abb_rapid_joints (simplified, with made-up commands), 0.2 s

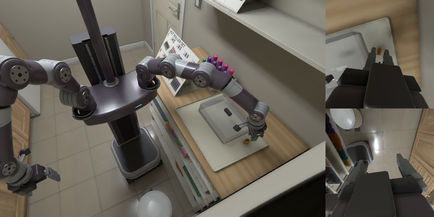R joints 43 11 27 102 0 41 -43, 322 -432 142, 0 0 -100, 0 -100 0, 94. L joints 28 63 9 42 -10 51 35, 596 508 83, 16 25 -96, 84 -54 0, 24. Torso joints 726. Base. Camera 705 -101 840, -53 31 -79, 51 86 0
T_ROB_R: MoveAbsJ [43.1,10.9,27.0,101.6,0.0,40.6,-43.1], v10, fine, tool0;
T_ROB_R: g_MoveTo 94.0;
T_ROB_L: MoveAbsJ [28.0,62.8,9.2,42.4,-10.4,50.8,34.7], v10, fine, tool0;
T_ROB_L: g_MoveTo 24.3;
Set_torso [726.1];
Set_base [0.0,0.0,0.0];

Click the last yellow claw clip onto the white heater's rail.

T_ROB_L: MoveAbsJ [27.9,61.1,10.7,44.5,-10.5,48.8,34.1], v50, fine, tool0;
T_ROB_L: g_MoveTo 30.3;
